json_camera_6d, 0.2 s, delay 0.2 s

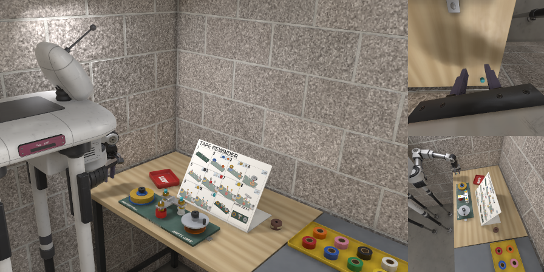R -464 203 1983, -13 90 42, -48 31 -82, 38. Base. Camera 996, 3 -93 -36
{"arm": {"position": [-0.464, 0.203, 1.983], "rotation": [0.865, 0.310, -0.394, -0.483, 0.308, -0.820], "gripper": 0.038}, "base": [0.000, 0.000, 0.000]}

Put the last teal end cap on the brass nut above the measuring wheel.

{"arm": {"position": [-0.536, 0.216, 2.027], "rotation": [0.738, 0.372, -0.563, -0.664, 0.254, -0.703], "gripper": 0.038}, "base": [0.000, 0.000, 0.000]}
